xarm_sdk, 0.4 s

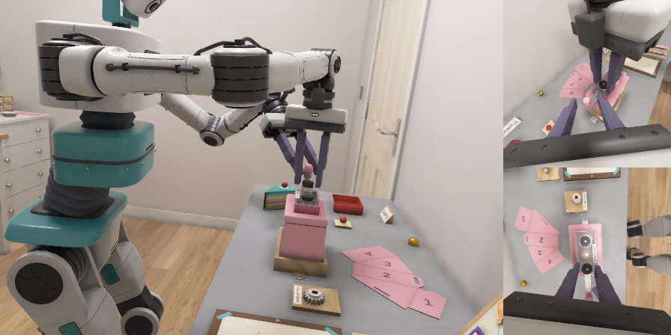R 520 -111 173, 0 0 -100, -92 38 0, 37. L 534 -39 180, 40 -63 -67, -85 -53 0, 50. Base. Camera 326 -923 396, 7 97 -24, 100 -5 8
right.set_servo_cartesian([520.1, -111.4, 173.5, -179.8, -0.1, -112.6])
right.set_gripper_position(243)
left.set_servo_cartesian([533.8, -39.0, 180.0, -179.8, -48.1, -57.9])
left.set_gripper_position(330)
base.move(0.0, 0.0, 0.0)

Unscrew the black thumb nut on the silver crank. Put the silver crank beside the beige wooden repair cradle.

right.set_servo_cartesian([520.0, -112.3, 171.3, -179.8, 0.0, -112.5])
right.set_gripper_position(0)
left.set_servo_cartesian([533.7, -38.9, 178.3, -179.8, -48.1, -57.8])
left.set_gripper_position(64)
base.move(0.0, -0.1, 0.0)
